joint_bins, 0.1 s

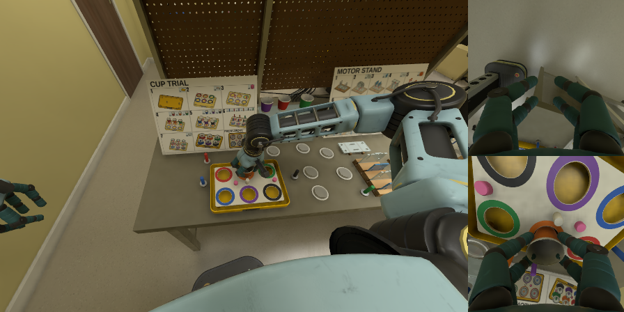R joints 97 53 -113 121 -105 68 152, 428 -170 63, 17 3 -99, -18 98 0, 33, tips 19 -25 130, 19 24 131, -19 24 130, -19 -24 130. L joints 88 87 -84 109 -89 94 32, 409 420 161, 0 0 -100, 98 17 0, 24, tips 19 20 131, 19 -20 131, -19 -20 131, -19 20 131. Torso joints 673. Base. Head -18 52. Camera 125 -22 566, 58 -19 -79, -31 -95 0

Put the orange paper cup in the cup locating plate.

127 128 128 128 127 128 128 42 128 128 128 128 128 128 128 128 128 128 128 128 128 128 128 128 128 128 128 54 128 128 128 128 128 128 128 128 128 128 128 128 128 128 128 128 128 128
